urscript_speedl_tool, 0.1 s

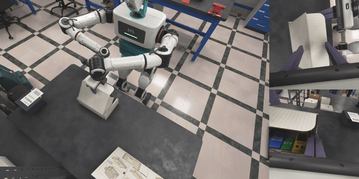R -282 744 472, -44 47 -76, -87 0 50, 2. L -178 656 414, -17 96 22, 49 -11 87, 75. Base. Camera 847, 5 85 52, 100 -6 0

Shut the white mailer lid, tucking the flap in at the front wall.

speedl(in_tool([0.000, 0.000, 0.000, 0.00, 0.00, 0.00]), a=5) # right
rq_move(254) # right
speedl(in_tool([-0.011, -0.025, 0.065, 0.24, -0.01, 0.05]), a=5) # left
rq_move(115) # left
set_base([0.000, 0.000, 0.00])
